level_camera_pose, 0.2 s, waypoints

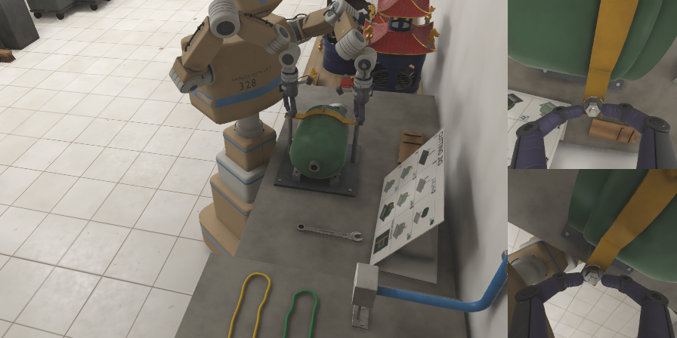R 86 859 1299, 0 100 0, 22 0 -97, 22, tips 0 -20 130, 0 19 130. L 328 858 1233, 0 100 0, 3 0 100, 23, tips 0 20 130, 0 -19 130. Base. Camera 1066, -4 65 76, 100 6 0
R521715575500600500522500403022t500500500i500500500 L582714558500600500503500600023t500500500i500500500 B500500500

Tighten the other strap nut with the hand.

R522715575500600500559500419022 L582714558500600500466500594022i500500501
